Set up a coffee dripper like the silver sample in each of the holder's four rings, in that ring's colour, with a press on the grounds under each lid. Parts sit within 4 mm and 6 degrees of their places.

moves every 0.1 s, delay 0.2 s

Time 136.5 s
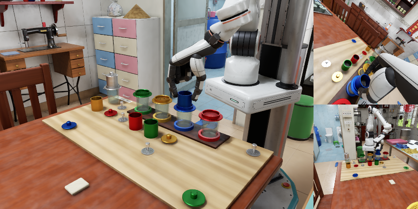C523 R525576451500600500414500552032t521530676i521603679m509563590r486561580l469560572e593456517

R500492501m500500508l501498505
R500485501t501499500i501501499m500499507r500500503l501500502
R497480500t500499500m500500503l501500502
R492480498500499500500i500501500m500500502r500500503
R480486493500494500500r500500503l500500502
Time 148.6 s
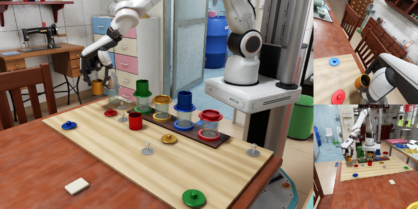C523 R441576495501600500401501514026t521534676i521600677m509563591r486558581l469559573e561464519

R537477486m500501499r499502499
R544484484500500500500
R549488482
R551491481
R551492481
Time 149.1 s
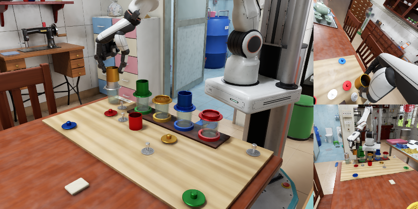C523 R460562487499600500401499515027t521534676i521600677m509564589r485561580l469560572e581457522

R551492481
R551493480
R551497480
R548501481
R540509485
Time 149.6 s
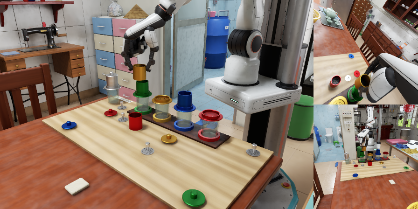C523 R488558476498600500401498515027t521534676i521600677m509565589r485561580l469560572e600455530

R532516488
R520521492
R512521496
R506518498
R503514499
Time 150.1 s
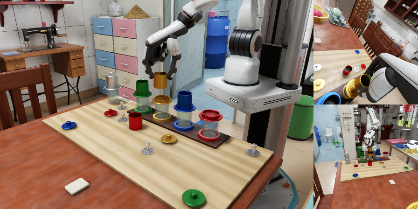C523 R505565469499600501401499515027t521534676i521600677m509565589r485561580l469560572e605455536

R501509500
R500505501499500500500
R500502501
R500501501
hold
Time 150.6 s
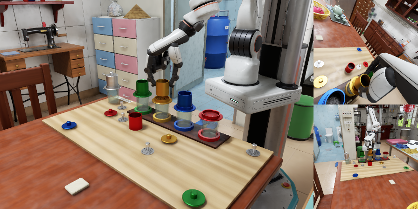C523 R506571468500600500401500514027t521534676i521600677m509565589r485561580l469560572e602455533

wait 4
R500500501
hold
hold
hold
R499502501
R499505501t500508499i501492499
R500509501t500503500i500497500
R500511501t500499500i500501500
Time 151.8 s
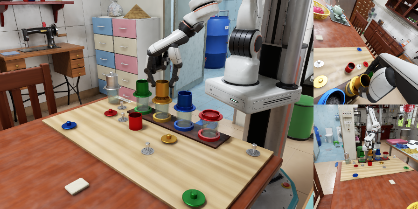C523 R506571469500600500401500515027t521534676i521600677m509565589r485561580l469560572e602455533

R500508501t500499500i500501500
R500504500t500498500i500502500
Rt500498500i500502500
Rt500497500i500503500
Rt500496500m500499502r500499502l500499502
